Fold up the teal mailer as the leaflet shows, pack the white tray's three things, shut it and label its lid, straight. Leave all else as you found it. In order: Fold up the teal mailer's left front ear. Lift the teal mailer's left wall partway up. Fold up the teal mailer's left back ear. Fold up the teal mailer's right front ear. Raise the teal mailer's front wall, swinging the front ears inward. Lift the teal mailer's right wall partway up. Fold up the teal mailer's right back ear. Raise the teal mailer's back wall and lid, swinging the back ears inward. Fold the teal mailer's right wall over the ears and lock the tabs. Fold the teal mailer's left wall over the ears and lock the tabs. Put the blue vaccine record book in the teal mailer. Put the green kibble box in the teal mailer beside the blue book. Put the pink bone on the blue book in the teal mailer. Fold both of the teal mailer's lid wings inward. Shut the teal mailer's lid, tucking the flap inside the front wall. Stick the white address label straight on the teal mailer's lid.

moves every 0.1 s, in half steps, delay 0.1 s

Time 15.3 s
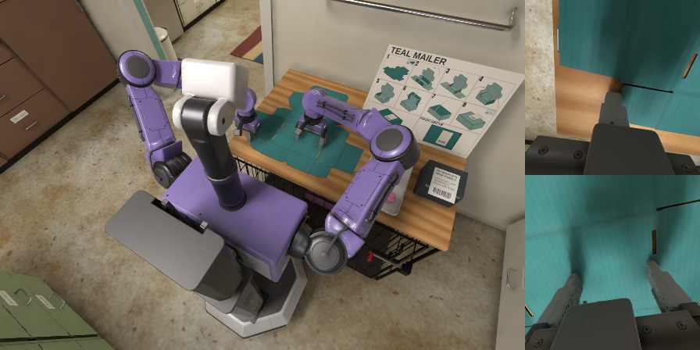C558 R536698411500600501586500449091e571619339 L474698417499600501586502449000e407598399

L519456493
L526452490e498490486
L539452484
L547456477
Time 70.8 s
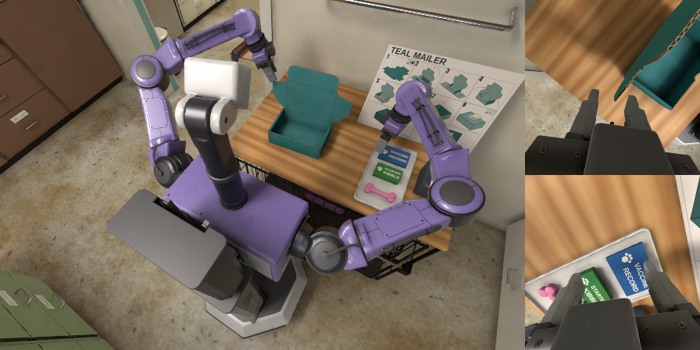C558 R604681390499600500567500575084e595625306 L502648454536593504496506400038e409609409

hold
R511504499
hold
hold
hold
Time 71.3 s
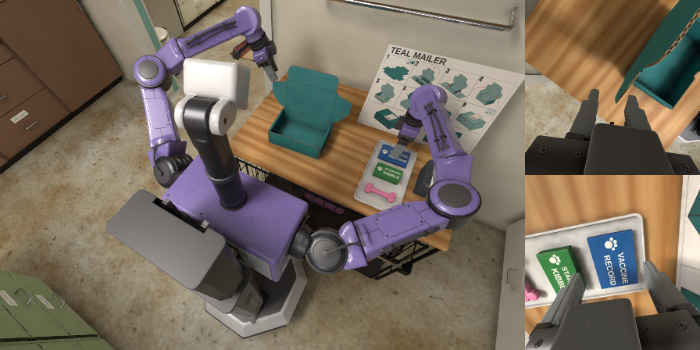C558 R613683389500600500552500586084e596630307 L502648454536593504495506400038e411610410

hold
R499500498
hold
L499500498
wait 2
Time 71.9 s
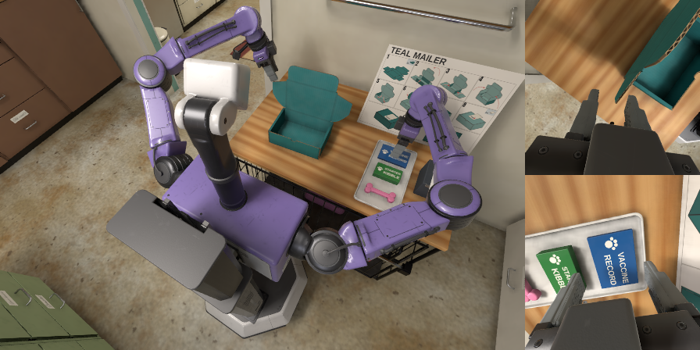C558 R613683389500600500552500586084e596630306 L502648454536593504495506400038e411610410

hold
R505520497
R510542497500498500500
R512562497
R508562498
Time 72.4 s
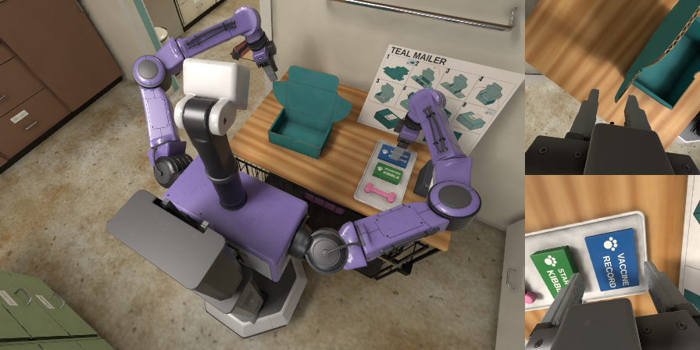C558 R614688388500600500551500586084e597631306 L502648454537593504495506400038e410610410

R501552497
R498536496
R496522497
R498512496
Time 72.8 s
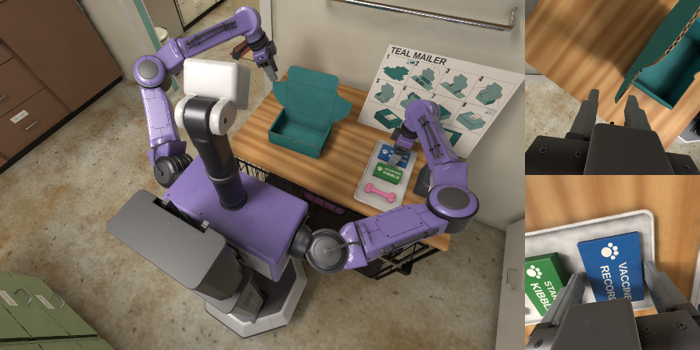C558 R614696388500600500551500586084e598634306 L502648454536593504495506400038e410610410

hold
R499502498500500500487
R501500502
R502496504
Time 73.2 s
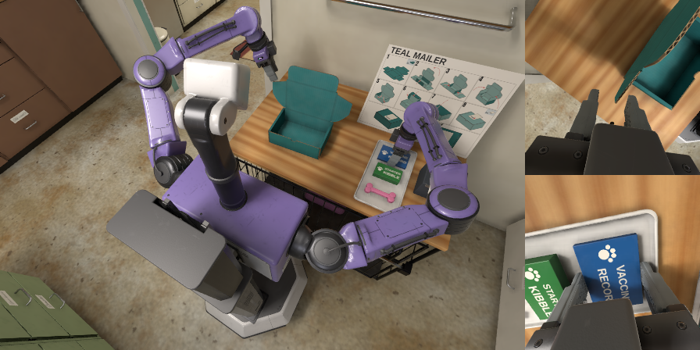C558 R614698388500600500551500586073e598635306 L502648454536593504495506400038e410610410

R503486507
R503470505500500500497e498496501
R496442500e497486495
R489422492
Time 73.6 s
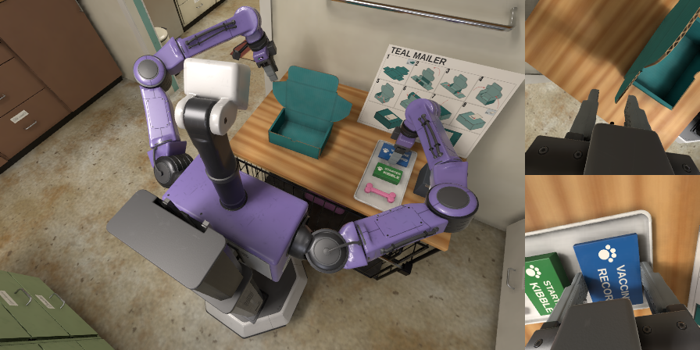C558 R614695389500600500551500586073e598634307 L502648454536593504495506400038e410610410

R489434492
hold
hold
hold
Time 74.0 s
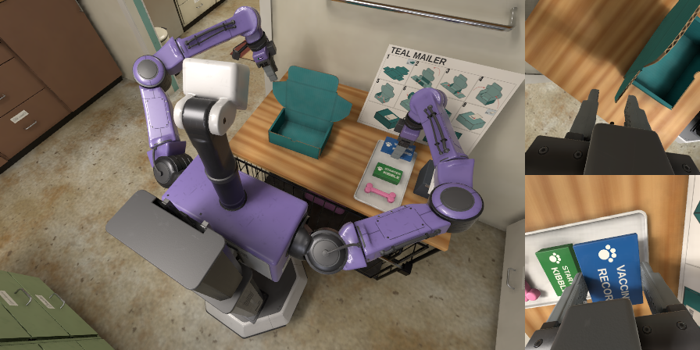C558 R613685387500600500551500586073e597631305 L502648454537593504495506400038e410610410

hold
R444478505500534500500
R392458510500568500500
R347440514500594500500e473434504
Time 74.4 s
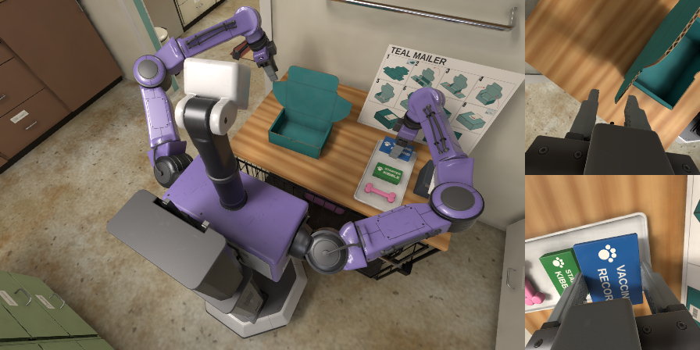C558 R608683388500600500559500580073e597630305 L503648454536593504495506400038e410610410

R341440515500600500500e465430515
R342448523501600502500e455428531
R343458533501600502500e440424547
R344472550499600503500e426428567
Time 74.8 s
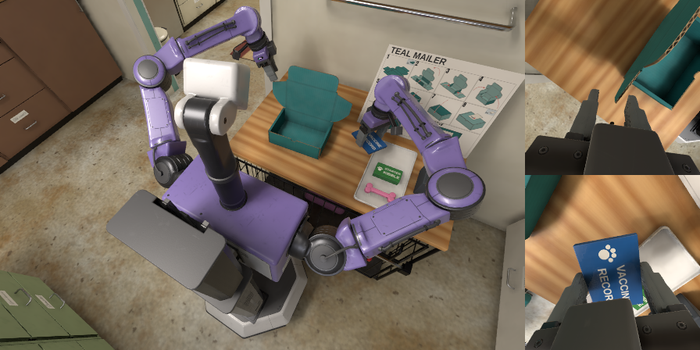C558 R581673392500600500595499532073e591618307 L502648454536593504495506400038e410610410

R345484566498600501500e409436584
R350494576500598500500e398448591
R354502579500590500500e391462592
R365526574501560502500e403488589
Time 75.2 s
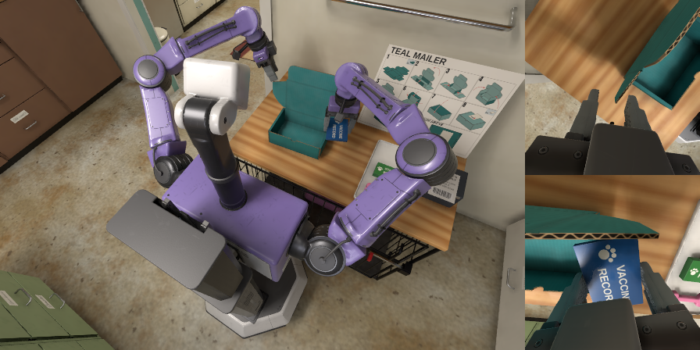C558 R554671403501600499596499472073e576606321 L502648454536593504495506400038e410610410

R384558567501530502500e425516585
R425606547e462540569
R466634527e490550554
R495620509e507544532
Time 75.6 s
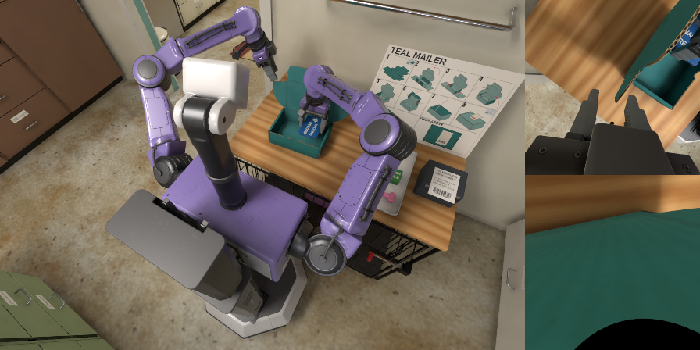C558 R536682414501600499589499453073e562606336 L502648454537593504495506400038e410609410

R502584504
R501542502
R500522500
R500508500
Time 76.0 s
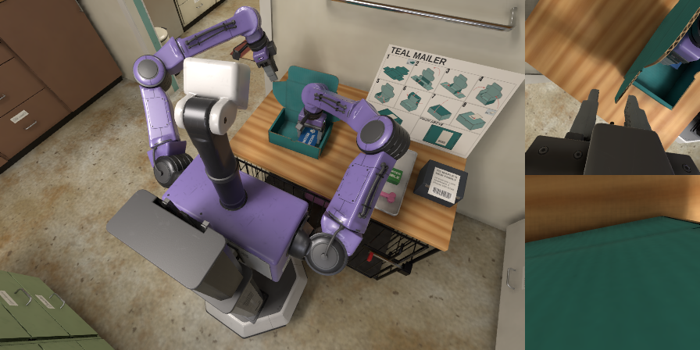C558 R536697415500600499589500454073e562613341 L502648454536593504495506400038e410609410

R502504499502500499509
R500500500
R500494500
R500476500
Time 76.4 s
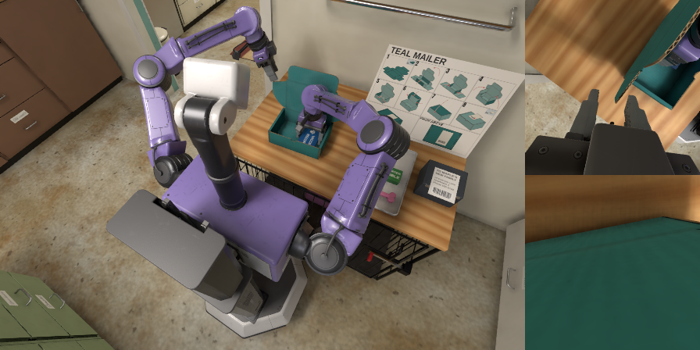C558 R536698415501600500589500454082e563613341 L502648454536593504495506400038e410609410

R499452498
R498410496e498468477
R503378488e499458465
R526372467e517452443
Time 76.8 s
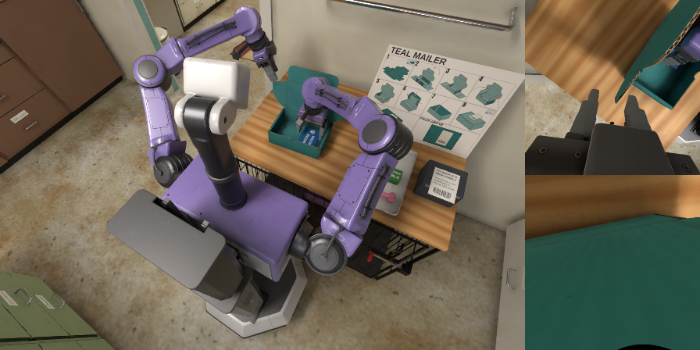C558 R536687415500600500589500454082e562610339 L502648454536593504495506400038e410609410

R559392443498494501497e539456424
R592436420498468501500e574480409
R615474407498438501497e596508400
R625500400498414501500e609534394
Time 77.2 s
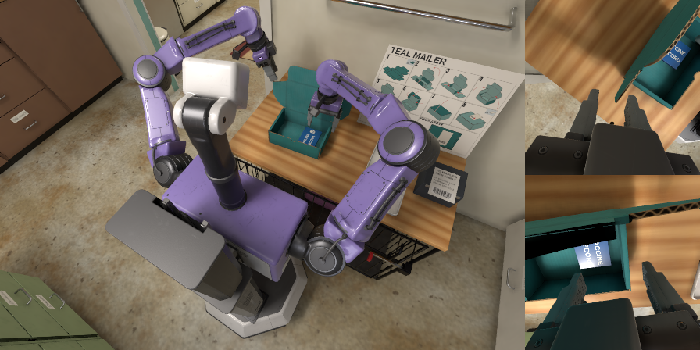C558 R546670404500600501593500463077e568602327 L502648454537593504495506400038e410609410

R628510401497404499497e604550392
R629518404499400498500e594566395
R631528408499400498497e582576398
R633542416497400499500e569584404
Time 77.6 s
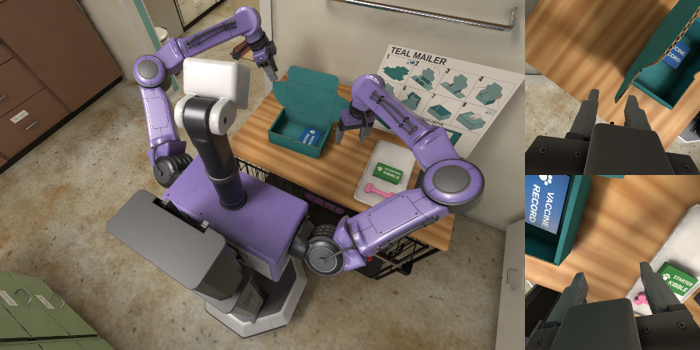C558 R569671387500600501598500520071e586610307 L502648454537593504495506400038e410609410

R633550421497400499497e556588413
R634556424497398499500
R628554429499404498500
R589540450499432498500
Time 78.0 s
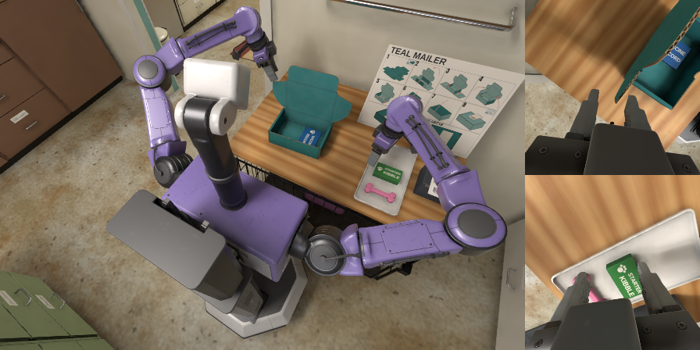C558 R592680373499600501568500573068e597625291 L502648454537593504495506400038e410610410

R545522474
R510506493
hold
hold
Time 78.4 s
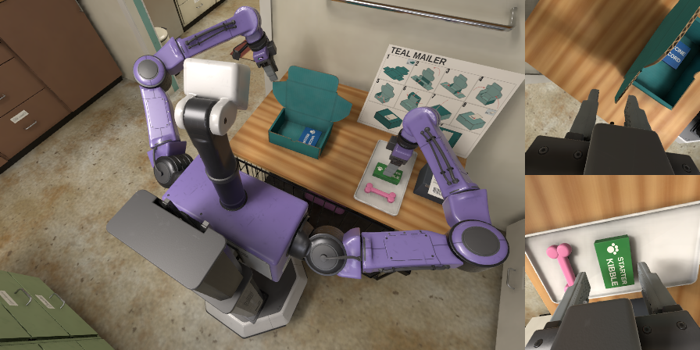C558 R600683368500600500551500586068e599632284 L502648454537593504495506400038e410610410

R511512499
R520524499
R518538500
R511544499
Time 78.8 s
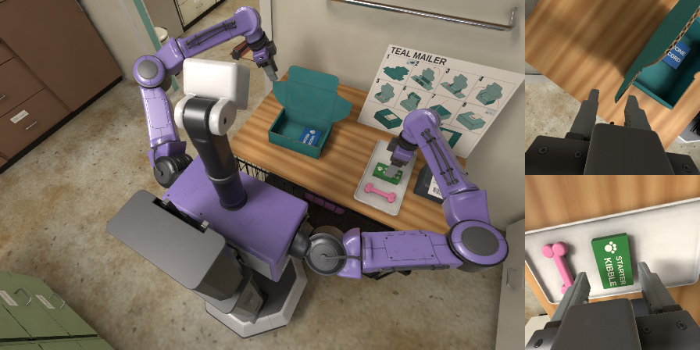C558 R602686368500600500551500586068e599632284 L502648454536593504495506400038e410610410

R502548499
R500546500
R500538500
R500526500
